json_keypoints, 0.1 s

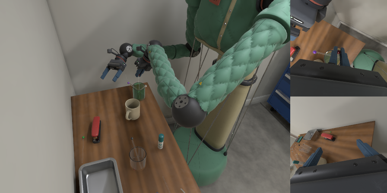R 583 -331 110, 82 37 -43, 22 -91 -35, 110. L 417 -270 104, 31 -30 -90, -95 -1 -32, 9. Camera 936 561 852, -41 -60 -69, -83 56 1
{"right": {"points": [484.0, -375.0, 161.0, 568.3, -271.6, 132.6, 597.4, -389.6, 86.5]}, "left": {"points": [379.6, -233.6, 212.1, 402.8, -270.1, 99.3, 430.5, -269.9, 108.7]}}

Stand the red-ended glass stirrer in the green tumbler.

{"right": {"points": [484.0, -374.9, 161.1, 568.3, -271.4, 132.6, 597.5, -389.5, 86.7]}, "left": {"points": [380.2, -233.7, 212.8, 393.2, -270.3, 96.5, 440.9, -269.9, 112.6]}}
